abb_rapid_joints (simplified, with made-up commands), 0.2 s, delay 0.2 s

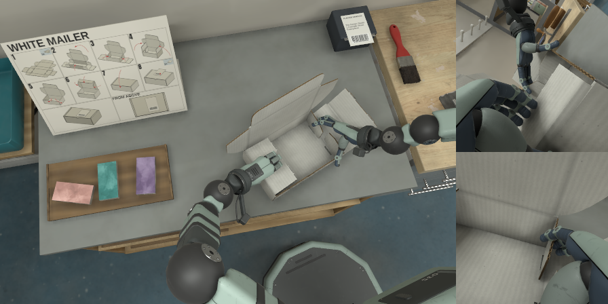R joints 102 39 48 113 14 25 -15, 498 -70 60, -5 57 -82, 99 -6 -10, 81, tips 14 -29 92, 21 105 93, 0 112 90, -11 108 90. L joints 112 32 12 98 -40 -19 -96, 493 116 82, 20 -38 -90, -11 91 -40, 55, tips 12 -6 104, 18 -74 106, 3 -72 105, -10 -70 102. Torso joints 788. Base. Camera 307 310 1006, 29 -12 -95, -40 -92 -1
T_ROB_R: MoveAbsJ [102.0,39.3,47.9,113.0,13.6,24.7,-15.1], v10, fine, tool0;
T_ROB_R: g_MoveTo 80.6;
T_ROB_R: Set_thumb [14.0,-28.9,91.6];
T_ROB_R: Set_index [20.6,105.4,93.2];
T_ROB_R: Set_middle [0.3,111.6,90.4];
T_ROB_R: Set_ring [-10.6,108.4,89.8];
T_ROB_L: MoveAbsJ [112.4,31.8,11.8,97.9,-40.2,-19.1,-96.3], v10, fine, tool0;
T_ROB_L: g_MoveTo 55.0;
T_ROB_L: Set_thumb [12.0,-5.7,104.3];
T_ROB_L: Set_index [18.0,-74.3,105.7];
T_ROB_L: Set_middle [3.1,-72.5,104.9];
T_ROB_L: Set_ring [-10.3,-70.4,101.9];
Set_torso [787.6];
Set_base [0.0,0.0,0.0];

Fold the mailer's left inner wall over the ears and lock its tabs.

T_ROB_R: MoveAbsJ [101.7,39.2,47.8,112.6,13.6,24.3,-15.1], v20, fine, tool0;
T_ROB_R: Set_thumb [12.8,-25.9,93.4];
T_ROB_R: Set_index [17.5,105.6,93.0];
T_ROB_R: Set_middle [3.4,107.8,93.0];
T_ROB_R: Set_ring [-10.5,108.6,89.4];
T_ROB_L: MoveAbsJ [118.1,23.3,10.7,101.2,-27.0,-13.1,-92.3], v200, fine, tool0;
T_ROB_L: g_MoveTo 33.5;
T_ROB_L: Set_thumb [12.9,-13.9,104.3];
T_ROB_L: Set_index [17.5,-68.7,105.5];
T_ROB_L: Set_middle [3.1,-68.0,104.8];
T_ROB_L: Set_ring [-10.3,-67.1,101.9];
Set_base [0.0,-0.1,0.0];
